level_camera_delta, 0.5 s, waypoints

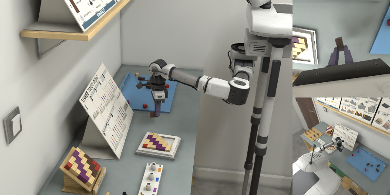R 59 848 1636, 1 100 0, -13 0 99, 18. Base. Camera 1780, 0 43 90, 100 -1 0

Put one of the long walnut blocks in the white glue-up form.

R530506369499540499482 B500500500
